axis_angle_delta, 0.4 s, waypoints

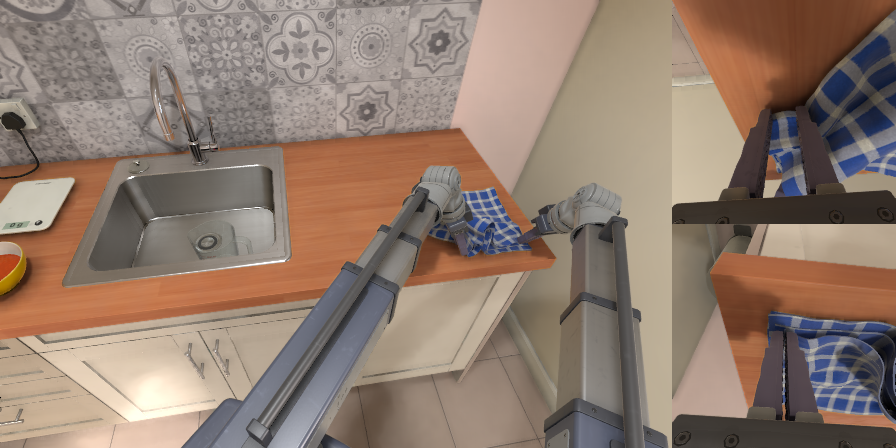R 800 25 932, 30 31 -90, -71 70 1, 2. L 685 147 931, 30 -29 -91, 70 71 0, 24. Camera 26 48 1611, 56 41 -72, 59 -81 0

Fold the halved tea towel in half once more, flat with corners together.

right position: 0.0 0.0 -0.7; rotation: -0.75 0.67 -0.01 4.5; gripper: 0.5
left position: -0.5 0.5 0.1
